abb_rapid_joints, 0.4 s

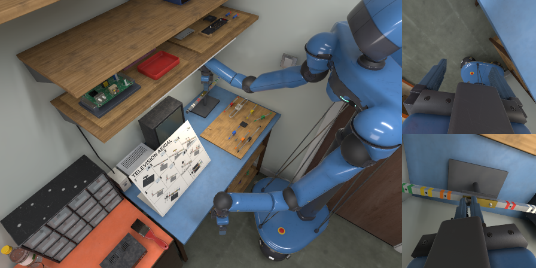R joints 40 47 58 0 -105 154, 544 -608 150, 0 0 -100, 25 97 0, 11. L joints 6 17 96 0 -113 -6, 528 261 76, 0 0 -100, 0 -100 0, 94. Torso joints 683. Base. Camera 591 642 1196, 1 -63 -77, -100 4 -4
T_ROB_R: MoveAbsJ [40.3,47.3,57.6,0.2,-104.8,153.9], vmax, fine, tool0;
T_ROB_R: g_MoveTo 11.2;
T_ROB_L: MoveAbsJ [5.7,17.1,95.6,0.0,-112.6,-5.7], vmax, fine, tool0;
T_ROB_L: g_MoveTo 94.0;
Set_torso [683.1];
Set_base [0.0,0.0,0.0];

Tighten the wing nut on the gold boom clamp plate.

T_ROB_R: MoveAbsJ [40.3,47.2,57.6,0.1,-104.8,168.9], vmax, fine, tool0;
T_ROB_R: g_MoveTo 37.2;
T_ROB_L: MoveAbsJ [5.7,17.2,95.5,0.0,-112.6,-5.7], vmax, fine, tool0;
Set_base [-0.1,0.0,0.0];
